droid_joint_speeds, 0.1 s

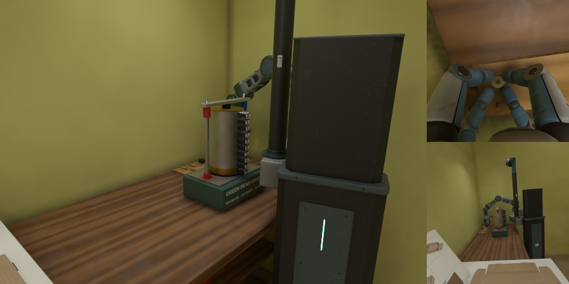R joints -20 -43 64 68 0 49 -47, 435 496 30, 0 0 -100, -36 93 0, 24, tips 0 -22 157, 22 0 157, 0 22 157, -22 0 157. Torso joints 578. Base. Camera -922 -41 478, 87 42 -26, 43 -90 0

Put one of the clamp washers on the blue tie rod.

[0.00, -0.01, -0.01, 0.01, 0.00, 0.00, 0.00, 0.90, 0.000, 0.000, 0.000, 0.000, 0.000, 0.000, 0.000, 0.000, 0.000, 0.000, 0.000, 0.000, -0.001, 0.000, 0.000, 0.00]
